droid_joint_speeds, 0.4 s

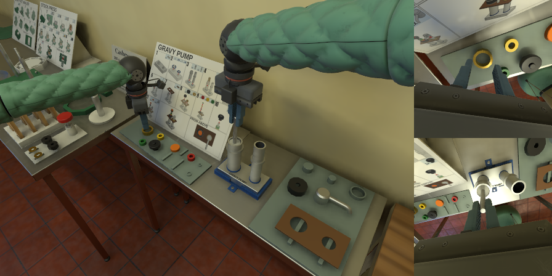R joints -49 139 39 93 120 -69 66, 838 -346 218, 0 0 -100, -54 -84 0, 11. L joints 86 13 -90 60 87 -87 -19, 986 -6 59, 0 0 -100, -91 -42 0, 40. Torso joints 587. Base. Camera 310 -368 637, 72 14 -68, 16 -99 -3

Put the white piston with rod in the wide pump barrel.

[-0.05, 0.00, -0.02, 0.01, -0.03, 0.06, 0.01, 0.93, 0.00, 0.00, 0.00, 0.00, 0.00, 0.00, 0.00, 0.63, 0.000, 0.000, 0.000, 0.000]
